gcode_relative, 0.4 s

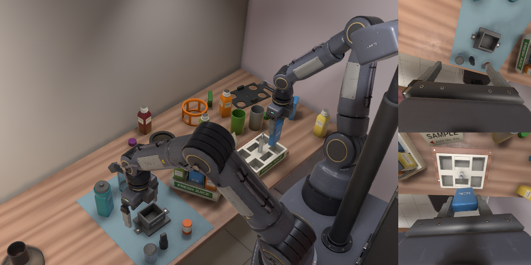R 342 -329 964, 0 -1 -100, -8 -100 1, 54. L 498 252 961, 0 0 -100, 0 -100 0, 110. Base. Camera -95 878 2092, 39 -61 -68, -82 -57 4

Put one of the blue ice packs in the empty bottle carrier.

T1 G91 G1 X3.9 Y12.9 Z-28.9 A-0.2 B0.4 C-4.7 S50.0
T2 G91 G1 X0.1 Y0.3 Z-0.2
